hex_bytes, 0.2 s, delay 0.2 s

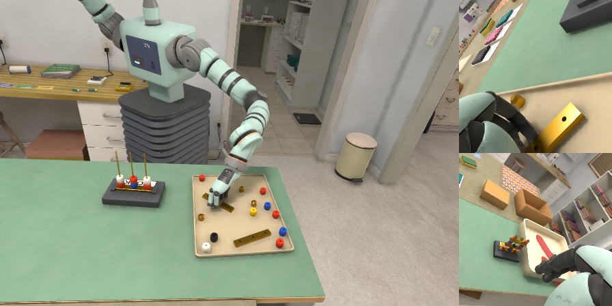R -503 62 917, 0 100 0, -56 0 -83, 81, tips 13 -10 103, 18 89 104, 3 90 105. L 14 535 571, 0 100 0, 53 0 85, 5, tips 14 -26 90, 15 -51 91, 5 -36 60. Base. Camera 536, 5 53 85, 100 -9 0

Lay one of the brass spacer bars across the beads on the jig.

8008008008008008000008008008008008008008008008008047FE761800800800FFF8008008008008008008008007EF800800800
